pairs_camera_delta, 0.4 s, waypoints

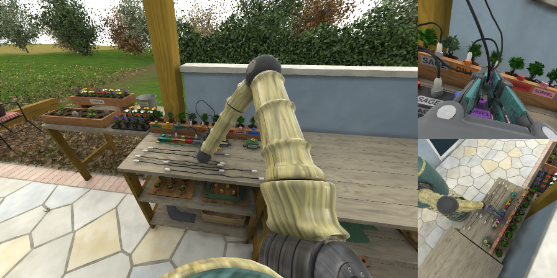R 4 -36 960, 14 -57 81, 99 8 -11, 12. Base. Head -36 35. Camera 616, 0 -82 -57

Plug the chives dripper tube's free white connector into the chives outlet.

position x=+6 y=+8 z=+17 rotation rx=+0.0 ry=-0.1 rz=+0.0 grip=-6 | base forward=+0 left=+0 turn_left=+0.0
